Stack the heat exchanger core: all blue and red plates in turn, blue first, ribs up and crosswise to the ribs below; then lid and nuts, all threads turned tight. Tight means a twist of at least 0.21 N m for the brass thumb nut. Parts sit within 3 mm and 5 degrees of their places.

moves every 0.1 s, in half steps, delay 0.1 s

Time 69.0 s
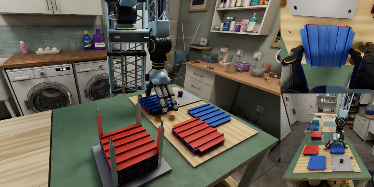C526 R523593419501600499545499411145t500413677i530616664m500582679r470618663e510412444

R500412500i500492505r500492506
R498386496500504500500i500492505m500481504r500492505
R492372481502524501500i500492505r500492505
R485376464502544501500i500492505r500492504
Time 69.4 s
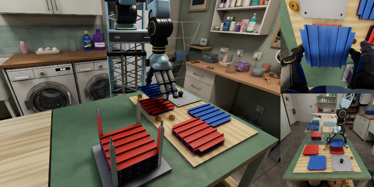C526 R522573418501600498542498409144t500414676i530606671m500582678r470608670e505398455

R477392435502564501500i500493504r500492504
R466412412503578500500
R458436393503582500500m500480504r500493503
R453458382502584501500
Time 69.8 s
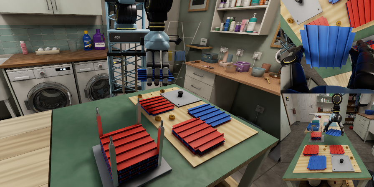C526 R516551403500600499493499400144t500414676i530599675m500582678r470599674e500387468

R451476378500584500500
R453488377500582500500
R448496376499580502500
R449500374499576502500
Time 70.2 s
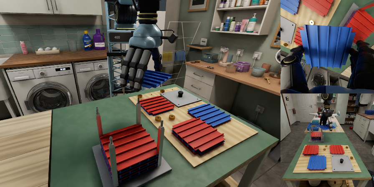C526 R506546377500600501435501424144t500414676i530598675m500582679r470595676e502394460

R451502375499558502500
R450504377497536500500
R455512391497516500500
R462520411
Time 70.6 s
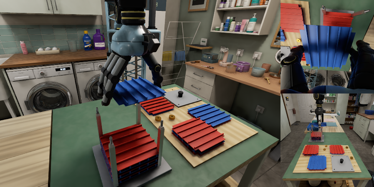C526 R495546350500600501411501455144t500414676i530598675m500582679r470595676e503408445

R476526442
R487526470
R494516491
R498506499
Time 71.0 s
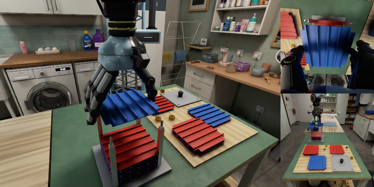C526 R490552339500600501411500455144t500414676i530598675m500582679r470595676e500420436

hold
R502500501
hold
hold
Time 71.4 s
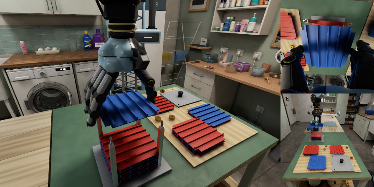C526 R490552339500600500411500454144t500414676i530598675m500582679r470595676e500420435

hold
R506510489500502500500
R510524480
R509538482
R503544492
